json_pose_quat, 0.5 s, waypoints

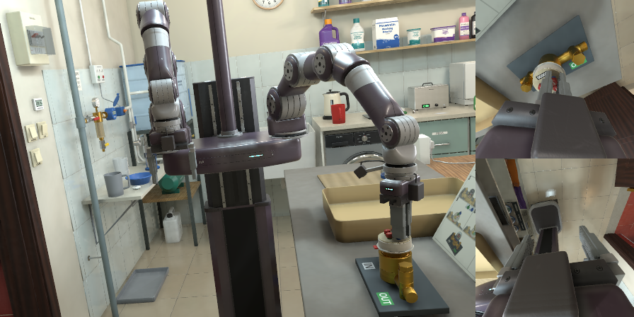R 311 -160 1133, 0 0 -100, 0 -100 0, 94. L 550 352 1002, 3 -3 -100, 67 -74 4, 14. Base. Camera 1471 -7 1394, -98 2 -20, 4 99 -11
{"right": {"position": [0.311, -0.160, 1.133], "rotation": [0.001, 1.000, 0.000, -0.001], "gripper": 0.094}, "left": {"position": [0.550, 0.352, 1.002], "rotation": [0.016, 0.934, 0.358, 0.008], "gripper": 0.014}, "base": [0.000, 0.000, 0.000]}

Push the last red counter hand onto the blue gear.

{"left": {"position": [0.550, 0.352, 0.995], "gripper": 0.007}}
